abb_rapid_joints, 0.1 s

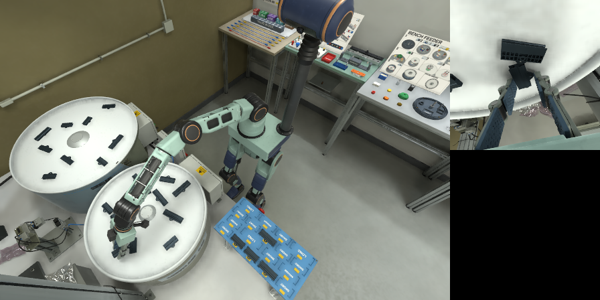R joints 12 72 34 43 -48 44 -153, 853 -19 27, 49 -6 -87, 14 99 0, 37. Torso joints 424. Base. Camera 657 446 1011, -40 -41 -82, -70 72 -3
MoveAbsJ [11.8,71.8,33.9,43.2,-47.6,44.2,-152.7], vmax, fine, tool0;
g_MoveTo 36.5;
Set_torso [424.2];
Set_base [0.0,0.0,0.0];

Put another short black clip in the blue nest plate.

MoveAbsJ [11.9,71.4,34.0,43.3,-47.4,44.6,-152.9], vmax, fine, tool0;
g_MoveTo 30.7;
